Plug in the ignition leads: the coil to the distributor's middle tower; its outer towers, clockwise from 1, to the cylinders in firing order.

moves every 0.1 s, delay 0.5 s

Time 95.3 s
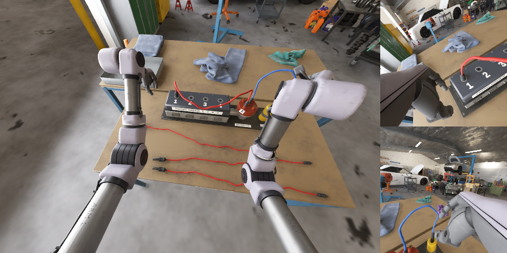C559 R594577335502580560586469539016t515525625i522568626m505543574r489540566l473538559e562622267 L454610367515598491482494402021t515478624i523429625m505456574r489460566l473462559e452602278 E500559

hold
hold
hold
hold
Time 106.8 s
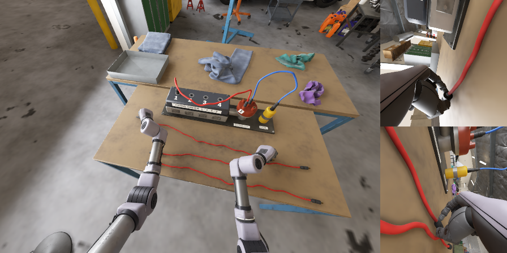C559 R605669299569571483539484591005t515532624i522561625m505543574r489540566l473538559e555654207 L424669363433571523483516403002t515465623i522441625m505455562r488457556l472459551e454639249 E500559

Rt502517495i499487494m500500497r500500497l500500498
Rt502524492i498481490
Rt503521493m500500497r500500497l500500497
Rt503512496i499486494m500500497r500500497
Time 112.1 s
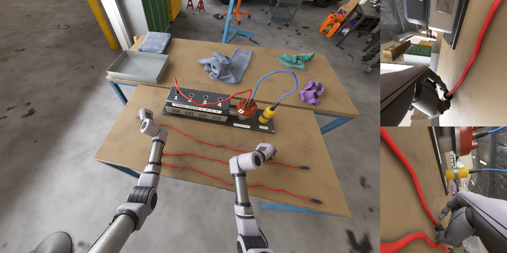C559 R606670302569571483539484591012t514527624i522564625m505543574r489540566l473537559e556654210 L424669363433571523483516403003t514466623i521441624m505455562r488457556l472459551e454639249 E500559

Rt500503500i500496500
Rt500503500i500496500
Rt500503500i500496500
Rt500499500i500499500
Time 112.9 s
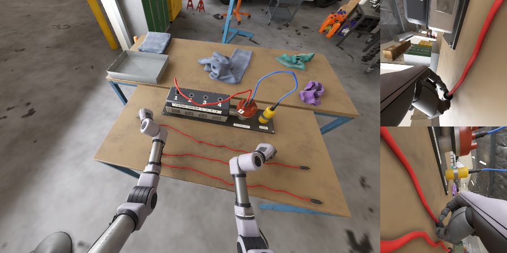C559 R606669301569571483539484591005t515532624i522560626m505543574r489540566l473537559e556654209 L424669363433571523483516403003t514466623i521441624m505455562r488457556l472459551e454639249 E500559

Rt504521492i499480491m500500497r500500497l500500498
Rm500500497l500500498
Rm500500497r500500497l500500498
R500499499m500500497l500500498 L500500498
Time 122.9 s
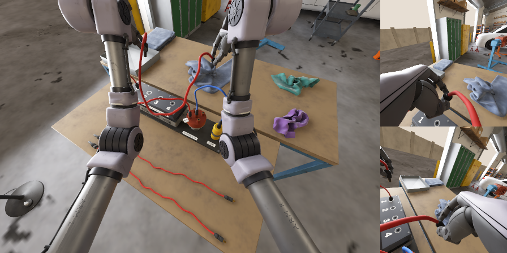C559 R520571363465594503490493599002t514534624i521558625m505545563r488543556l472540551e536585282 L454568381548583527541506409002t513466623i521442624m505455562r488457556l472459551e451584285 E500559

R493556500487494512500 L498555501495496489500
R496559496488495512500 L498559500497497493500
R498559493490495510500 L499558500
R500555491493496508500 L500555500
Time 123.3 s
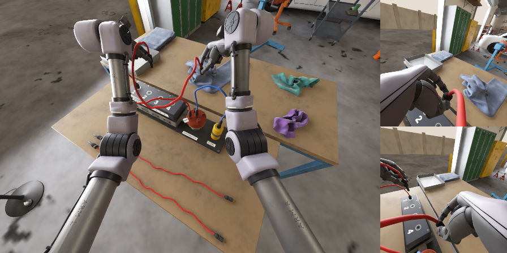C559 R511586367450584480476509597002t515534624i521558625m505545563r488543556l472540551e541585283 L454584383563573526547490412003t514466623i521442624m505455562r488457556l472459551e447594282 E500559

R500548490495498505500 L500550500500500500500
R500539490 L500541500
R500529491 L500532499
R500516495 L500517500
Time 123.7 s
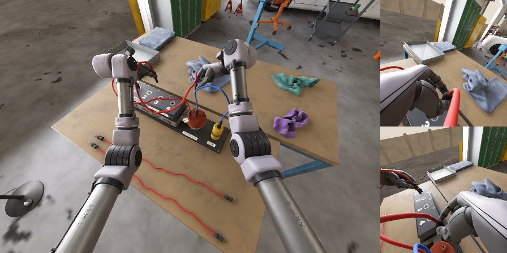C559 R509609365440570461465521591002t515534624i521558625m505545563r488543556l472540551e545591283 L453607383570567525549481415003t514466623i521442624m505455562r488457556l472459551e445607277 E500559

L500506500
hold
hold
L500500500
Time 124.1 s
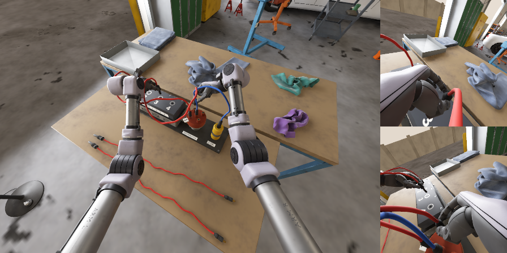C559 R508626361437565457463523590002t515534624i521558625m505545563r488543556l472540551e546601279 L454625383570567525549481415003t514466623i521441624m505455562r488457556l472459551e445615273 E500559

hold
hold
hold
hold
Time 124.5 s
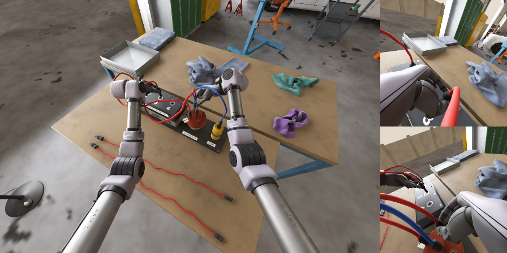C559 R508627360437565457463523590002t515534624i521558625m505545563r488543556l472540551e546603279 L453626383570567526549481415004t514467623i522440625m505455562r488457556l472459551e445616272 E500559

R499501500500500499500 L500500500497500503500
L500500500494500505500
R499501500501500498500 L500499501493500505500
L500499500495500504500
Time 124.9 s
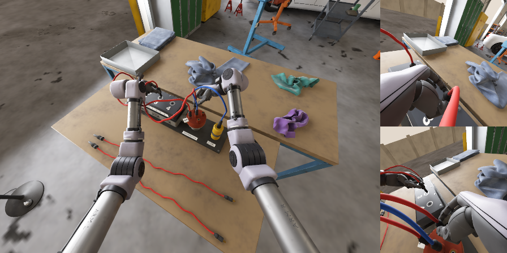C559 R508627360437565457463523590002t515534624i521558625m505545563r488543556l472540551e546603279 L454626383570567526549481415006t514468624i522439625m505455562r488457556l472459551e445615272 E500559

R499501499 L500499500497500502500
Lt507479492
L500500500
hold
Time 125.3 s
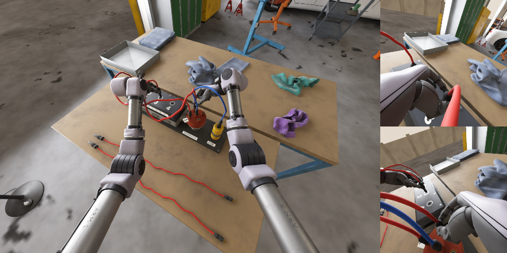C559 R508627360438567458463523590002t515534624i521558625m505545563r488543556l472540551e546603279 L453627383566572521550478417006t514468624i522439625m505455562r488457556l472459551e446612274 E500559

hold
hold
hold
L500500500501500501500
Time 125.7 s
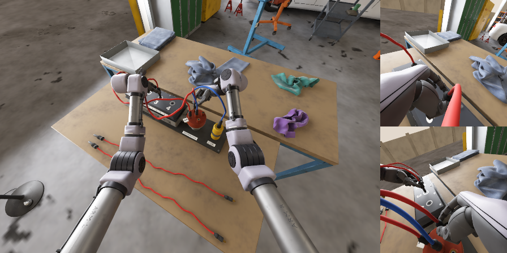C559 R508628360439567458463523590002t515534624i521558625m505545563r488543556l472540551e545603278 L453627383565574519551477417006t515469624i522439625m505455562r488457556l472459551e447610275 E500559

R500501500 L499501500503500503500
R500502499 L500503499504500503500
R500502499 L500504499
R500503500 L500504500
R500503500 L500503501
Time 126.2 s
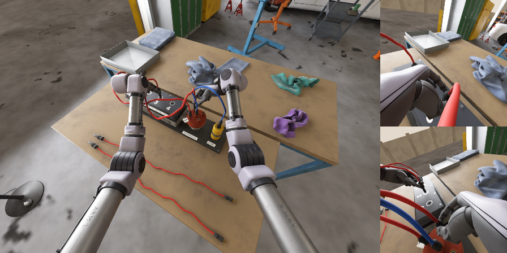C559 R508628360439567458463523590002t515534624i521558625m505545563r488543556l472540551e545603278 L453627383565574519551477417007t515469624i522439625m505455562r488457556l472459551e447611275 E500559

R500503500 L500505500
R500504499 L500506499
R500504500 L500507499
R500504500 L500506500
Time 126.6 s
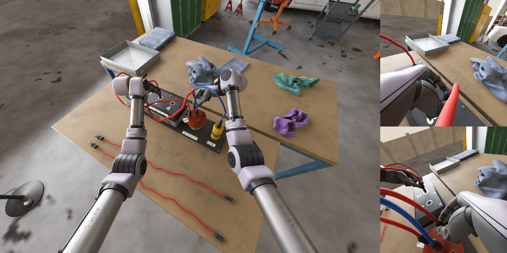C559 R508628360439567458463523590002t515534624i521558625m505545563r488543556l472540551e545603278 L453628383563575522551482416007t515469624i522439625m505455562r488457556l472459551e447613274 E500559

R500504499 L500505500
hold
hold
L500501499
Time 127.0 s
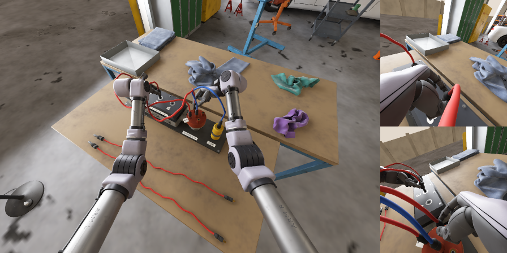C559 R508630360439567458463523590002t515534624i521558625m505545563r488543556l472540551e545604278 L453630383563575522551482416007t515469624i522439625m505455562r488457556l472459551e447614273 E500559

hold
hold
R500505498t504526489i498476489 L500505499t506474490i498524489
R499507498t506533484i498470483 L500508499t507466485i498530484
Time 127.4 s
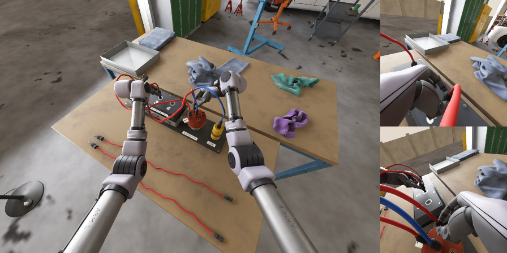C559 R508630360439567458463523590003t516534624i521558625m505545563r488543556l472540551e545604278 L453631383563575522551482416007t515469624i522439625m505455562r488457556l472459551e447614273 E500559

R499508497t506534483i498469482 L500511497t506465484i497531483
R500510496t506534483i498468482 L500513496t506464483i498532482
R500508496 L501512495
R500508496 L501509496
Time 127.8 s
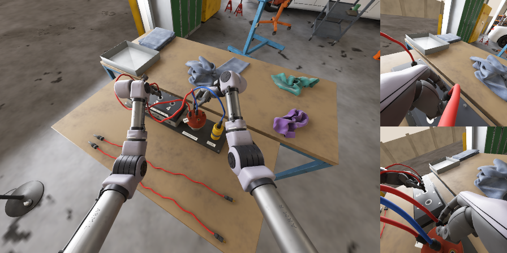C559 R508630360439567458463523590003t516534624i521558625m505545563r488543556l472540551e545604278 L453631383563575522552482416007t515469624i522439625m505455562r488457556l472459551e447615273 E500559

hold
hold
hold
R501508495 L502510496
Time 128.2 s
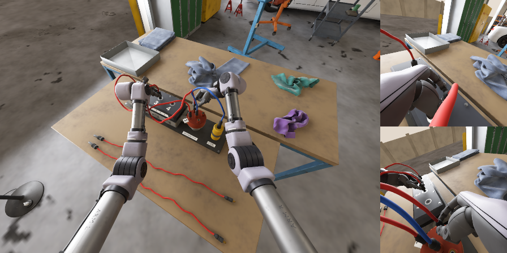C559 R508631360439567458463522590002t516535624i521558625m505545563r488543556l472540551e545605277 L453634383563574523551482416006t515468624i522440625m505455562r488457556l472459551e447616272 E500559

R501509494 L503511496
R501511493 L503515494
R501512492 L503519492
R501514492 L502523492t504465484
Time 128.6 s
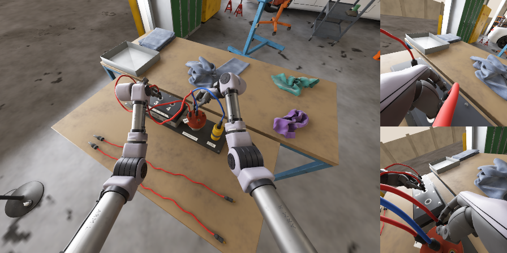C559 R508632360439567459463522590002t516535624i521558625m505545563r488543556l472540551e545605277 L453634382563574523551483416006t515468624i522440625m505455562r488457556l472459551e447616271 E500559

R501515491 L502526492
R501516491t503533484i497467481 L503526492
R500513492 L503521493
R501513492
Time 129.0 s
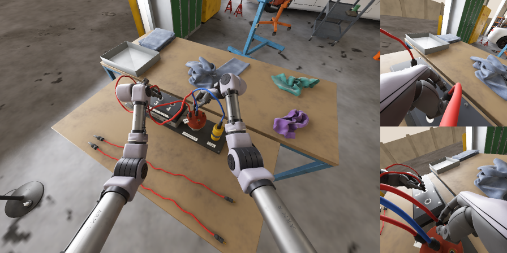C559 R508632360438567459463522590002t516535624i521558625m505545563r488543556l472540551e546607276 L453635382563574524552483416006t516468624i522440625m505455562r488457556l472459551e448618270 E500559

hold
L503518492
hold
hold
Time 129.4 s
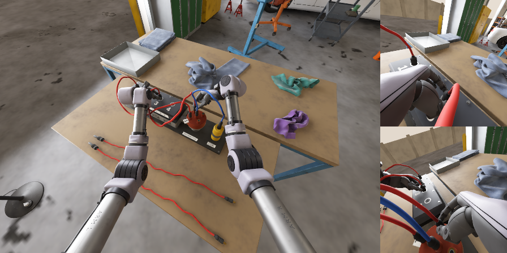C559 R508633359438567459463521591002t515535624i521558625m505545563r488543556l472540551e546608276 L453638382563574524552483416006t515468624i522440624m505455562r488457556l472459551e448619269 E500559

L503517492
R500509494 L502512495
R500505496 L502506497
R500501498 L501501500
R500498500 L500496502
R500497501 L500496502
L500496502
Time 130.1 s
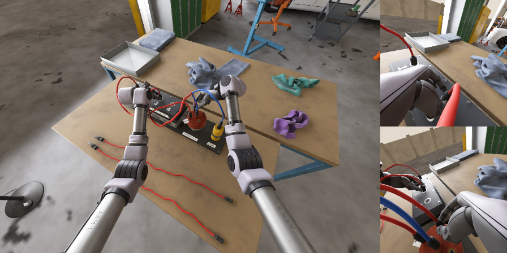C559 R508633359438567459463521591002t515535624i521558625m505545563r488543556l472540551e546607276 L453638382563574524552483416006t515468624i522440624m505455562r488457556l472459551e447618270 E500559

hold
hold
R500500501t504517494i499482492 L500498501t504481494i499517493
Rt501500500i500499500 L500500500t501500500i500501500
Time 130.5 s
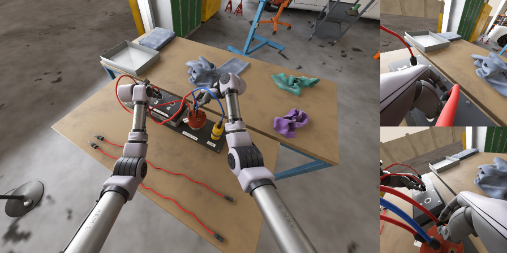C559 R508632360439567458464523590001t513535623i521558625m505545563r488543556l472540551e545604278 L453637383563575522552481416006t513468624i522440624m505455562r488457556l472459551e447615273 E500559

Rt500499500i500501500 Lt500501500i500499500
R501499501 L499499500
R507491505t500500499i500501499 L493490499t500500499
R513480510i500501500 L487478497t501501500i500500499
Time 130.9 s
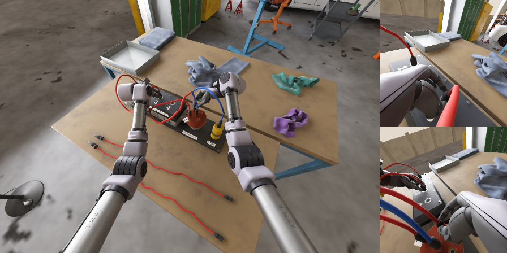C559 R508632360439567458464523590001t513536623i521558625m505545563r488543556l472540551e545604278 L453637383563575522552481416006t512468624i522440625m505455562r488457556l472459551e447615273 E500559

R518468514t500496500i500504500m500500501 L485464497t501505500i501496500m500500501
R519462514501500499500t502492501i501508501m500499505r500498504l500498504 L488457496t502509501i501491501m500501505r500502504l500502504
R519457513503501498500i501506500m500498507r500497507l500499504 L493451497500501502500t502507500m500502507r500503506l500501504
R518455511506502498500t502495501m500499507l500499504 L498447499499501503500m500502508r500503507l500501504
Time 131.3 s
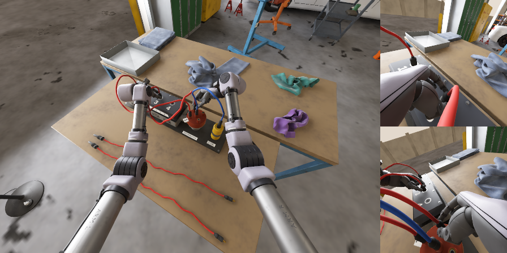C559 R508632360439567458463523590005t512533624i522560625m505545563r488543556l472540551e546603279 L453636383563575522552482416009t512470624i522437625m505455562r488457556l472459551e447615272 E500559

R516455509510503497500i500501500m500500506r500499505l500499504 L500447500499502504500t501501500m500500506r500501506l500501504
R517454507513503496500r500500503l500499504 L500447500499502505500m500499504l500501504
R517456504514504495500m500501503r500500503l500499503 L499450500499502506500m500499503l500501504
R519459500515505495500l500499502 L500453500500502506500r500500501
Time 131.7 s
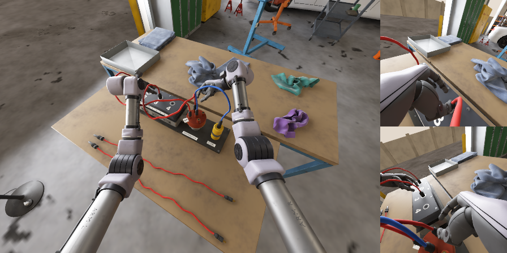C559 R516618366439568459464522590012t513528624i522566626m505544566r488542558l472539553e550590284 L447621381562575523552482416017t514476624i522432625m505456565r488458558l472461553e444611275 E500559

R519464494516505495500m500500501 L501460499500503507500
R520469488517505494500 L504467498500503508500
R521474483516505493500 L506475498500503508500
R523478477516506493500 L510479497500503508500
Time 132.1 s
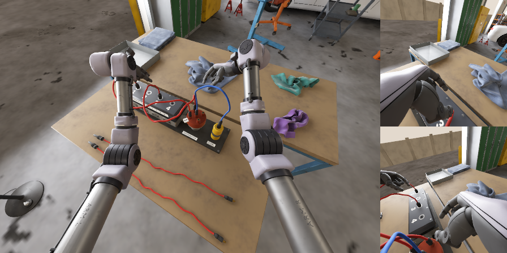C559 R523599370441576473468510594016t515525624i522568626m505543573r489540565l473538558e553588284 L447598381558579521551485415021t515478624i523429626m505457573r489460565l473462558e445597281 E500559

R523484471515506493500 L514487496500504509500
R524490467513505493500 L519491494500504509500
R526495469511504494500 L521496494500503506500
R524499474507503496500 L519499494500501503500
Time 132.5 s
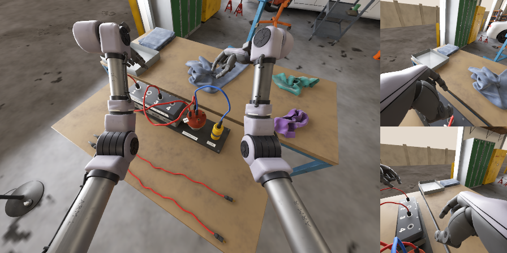C559 R531584367447585497476489596016t515525624i522568626m505543574r489540566l473537559e554597282 L448583381550585518549490413021t515478624i523429626m505456574r489460566l473462560e448586284 E500559

R515501485503501498500 L511501497
R506501494501500499500
hold
hold
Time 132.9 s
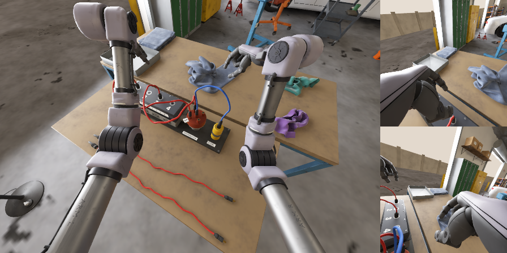C559 R542578356457588519482471594016t515525624i522568626m505543574r489540566l473537559e558609276 L454577379540590516545496411021t515478624i523429626m505456574r489460566l473462560e454583285 E500559

B500501500
B497505499
B492514497
B486524495
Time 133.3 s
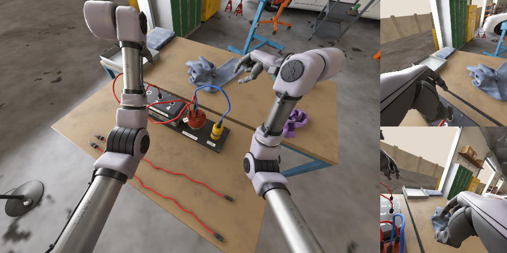C559 R547578351460588525483466593016t515525624i522568626m505543574r489540566l473537559e561612274 L457577378539591516545496411021t515478624i523429626m505456574r489460566l473462560e456583284 E500559

L498501498 B480534493
B475542492
B470550490
B468555489
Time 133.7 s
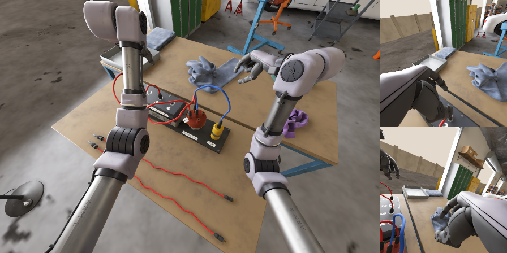C559 R547578351460588525483466593016t515525624i522568626m505543574r489540566l473537559e560612273 L457577378539591516545496411021t515478624i523429626m505456574r489460566l473462560e455584283 E500559

R498501499 B467558488
B465560488
B465560488
B466558488
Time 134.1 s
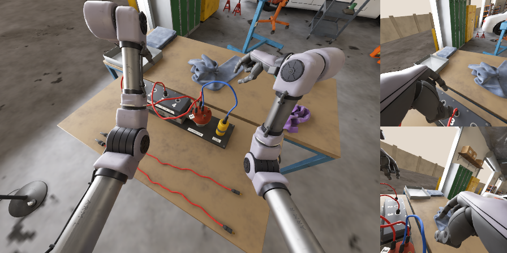C559 R547578351460588525483467593016t515525624i522568626m505543574r489540566l473537559e558612272 L458577378539591516545496411021t515478624i523429626m505456574r489460566l473462560e454584282 E500559

B469553489
B472548490
B477540492
B481533493
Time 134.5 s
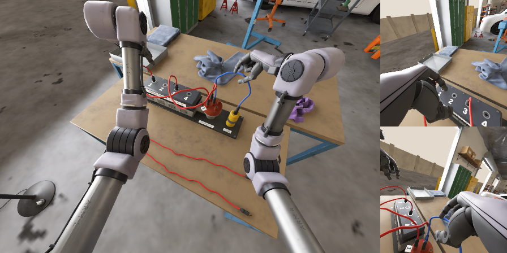C559 R547578351460588525483466593016t515525624i522568626m505543574r489540566l473537559e558612272 L457577378539591516545496411021t515478624i523429626m505456574r489460566l473462560e453584282 E500559

B486523496
B492513498
hold
hold
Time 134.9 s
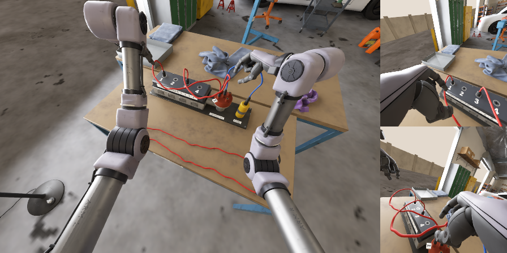C559 R547578351460588525483467593016t515525624i522568626m505543574r489540566l473537559e559612273 L457578377539591516545496411021t515478624i523429626m505456574r489460566l473462560e455584283 E500559

hold
hold
hold
hold
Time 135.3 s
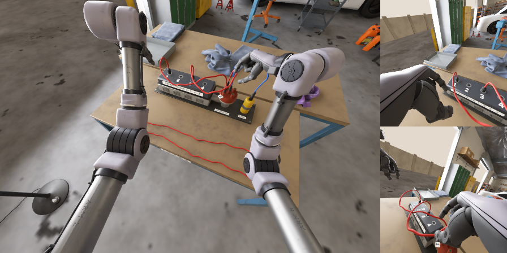C559 R547578351460588525483467593016t515525624i522568626m505543574r489540566l473537559e561612274 L457578377539591516545496411021t515478624i523429626m505456574r489460566l473462560e456584284 E500559

hold
R516499493500502497500 L495505496501501503500
R532498485500505494500 L489512492502502507500
R543503479500508491500 L486521488503504511500
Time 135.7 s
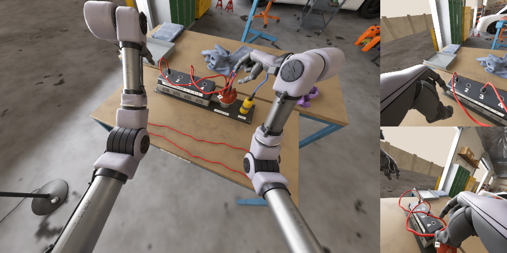C559 R547578351460588525483467593016t515525624i522568626m505543574r489540566l473537559e561612274 L457578378539591516545496411021t515478624i523429626m505456574r489460566l473462560e456584284 E500559

R544511477499510488500 L484525488504505514500
R541520477499512486500 L481529488505506516500
R536527478499513486500 L480532489505505517500
R532534478498513486500 L481535489504505517500
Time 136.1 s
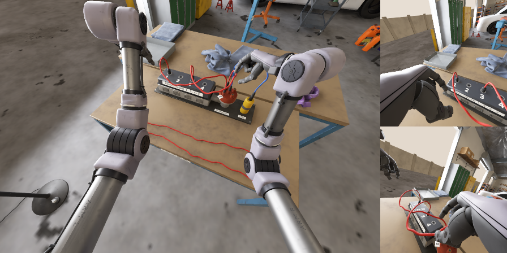C559 R551578349463589525484467593016t515525624i522568626m505543574r489540566l473537559e566612273 L456579377537592517544499410021t515478624i523429626m505456574r489460566l473462560e456587283 E500559

R529538479498513486500 L483535489503505517500
R526541480497513486500 L484536490502504518500
R522543481497513486500 L485536491502504517500
R520545482496513486500 L486537492501504517500
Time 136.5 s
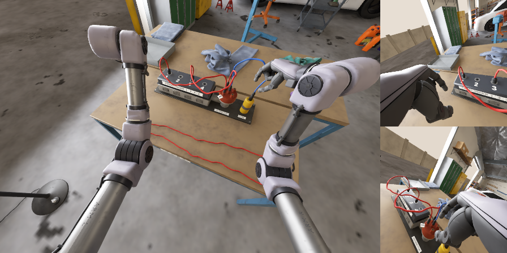C559 R569584340483594529493469595016t515525624i522568626m505543574r489540566l473537559e574620267 L448590372519596521536513408021t515478624i523429626m505456574r489460566l473462560e456602278 E500559

R518546482495513486500 L486536492500504517500
R517547483495513486500 L488536493499504517500
R516548483494513486500 L488538494499504517500
R514547483494513487500 L489538494498504517500
